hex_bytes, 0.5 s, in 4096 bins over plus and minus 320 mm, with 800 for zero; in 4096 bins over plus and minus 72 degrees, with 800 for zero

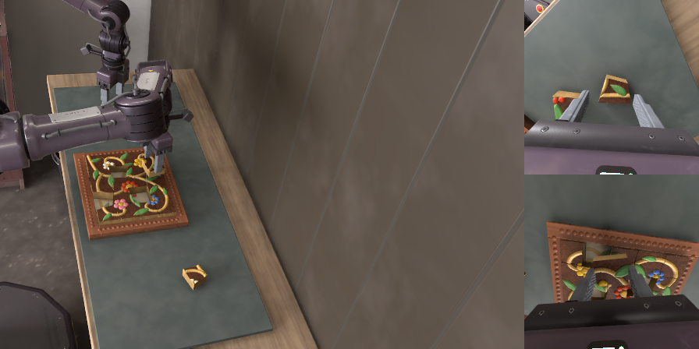R -94 1149 1243, 0 100 -1, 54 0 -84, 52. L -255 1177 1536, 0 100 0, 36 0 93, 71. Base. Camera 1245, 12 67 73, 98 -18 0

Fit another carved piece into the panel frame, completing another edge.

84D74D83E7FC8089539E181983481D7FF7F47D75A8800800800
